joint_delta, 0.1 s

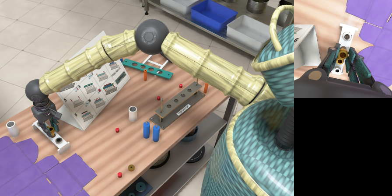R joints 109 -12 41 62 -42 -59 53, 847 224 95, 1 0 -100, 3 100 0, 26. Torso joints 660. Base. Camera 20 527 1106, 46 -52 -72, -73 -68 2

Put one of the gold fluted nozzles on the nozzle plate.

R535516509531507487479474 B500500500
